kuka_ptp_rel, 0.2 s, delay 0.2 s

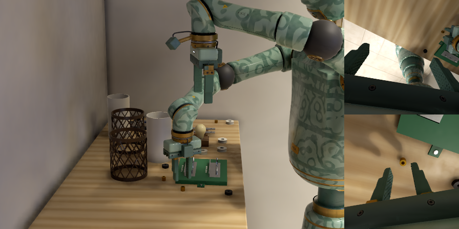R joints 82 -2 -96 54 -126 94 -77, 526 17 953, 0 -1 -100, -96 -28 0, 34. L joints 127 36 -107 75 157 -123 80, 517 253 1279, 0 0 -100, 0 -100 0, 110. Torso joints 412. Base. Camera 802 1509 1593, -15 -95 -28, -99 16 0

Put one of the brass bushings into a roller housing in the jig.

R: PTP_REL {A1 -1.80, A2 -0.44, A3 -0.44, A4 -1.16, A5 -0.34, A6 -1.85, A7 0.44}
L: PTP_REL {A1 0.04, A2 0.06, A3 0.00, A4 0.10, A5 0.00, A6 0.01, A7 0.03}
